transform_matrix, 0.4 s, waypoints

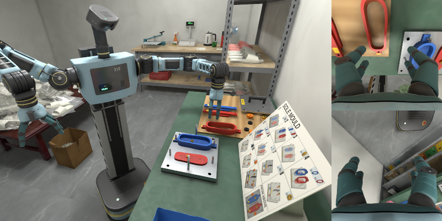R 302 -360 197, 0 0 -100, 0 100 0, 112, tips 19 -66 131, 19 66 131, -19 66 131, -19 -66 131. L 503 395 142, 0 -1 -100, 64 -77 1, 87, tips 18 51 131, 19 -51 131, -19 -51 131, -19 51 131. Base. Camera 1053 -256 603, -74 47 -48, 55 83 -3
right matrix: -1.000 0.002 -0.002 0.302 0.002 1.000 0.000 -0.360 0.002 0.000 -1.000 0.197; gripper: 0.112; thumb: 0.019 -0.066 0.131; index: 0.019 0.066 0.131; middle: -0.019 0.066 0.131; ring: -0.019 -0.066 0.131
left matrix: 0.767 0.642 -0.003 0.503 0.642 -0.767 -0.010 0.395 -0.009 0.006 -1.000 0.142; gripper: 0.087; thumb: 0.018 0.051 0.131; index: 0.019 -0.051 0.131; middle: -0.019 -0.051 0.131; ring: -0.019 0.051 0.131
base: 0.000 0.000 0.000

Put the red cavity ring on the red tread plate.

right matrix: -1.000 0.002 -0.001 0.302 0.002 1.000 0.000 -0.360 0.001 0.000 -1.000 0.197
left matrix: 0.767 0.642 -0.004 0.515 0.642 -0.767 0.000 0.452 -0.003 -0.002 -1.000 0.069; gripper: 0.086; middle: -0.019 -0.052 0.132; ring: -0.019 0.052 0.132
